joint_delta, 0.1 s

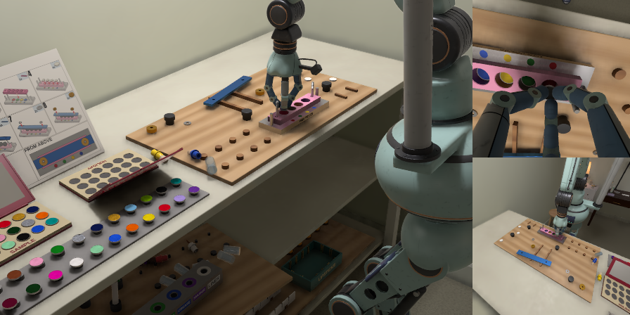R joints -5 22 128 -2 22 -63, 359 34 69, 0 0 -100, 34 94 0, 8, tips 0 -13 145, 9 5 145, -11 6 145. Torso joints 277. Base. Camera -527 1275 779, 56 -66 -50, -77 -64 -1

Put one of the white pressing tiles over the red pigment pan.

R499510504499486502492t500514492i483490488m517491489
